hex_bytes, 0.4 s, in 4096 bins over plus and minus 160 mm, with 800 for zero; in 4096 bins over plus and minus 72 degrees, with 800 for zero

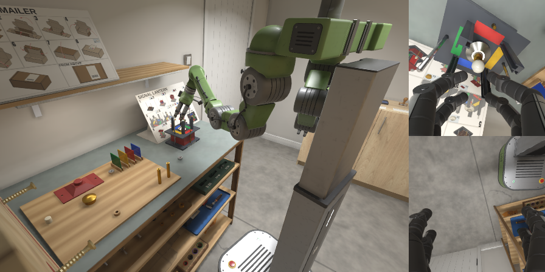R 635 546 1117, 0 100 0, -76 0 -65, 126, tips 18 -74 147, 18 74 147, -18 74 147, -18 -74 147. L -125 465 1096, -37 93 6, -15 0 -99, 27, tips 19 22 146, 18 -21 147, -18 -21 147, -18 21 147. Base. Camera 635, 1 48 88, 100 -3 0

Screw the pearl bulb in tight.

7FC7FE80280080080000080080080080080080080080080080080080085F8368E27627FE68CC94800800800800800800800800800800800800800800800
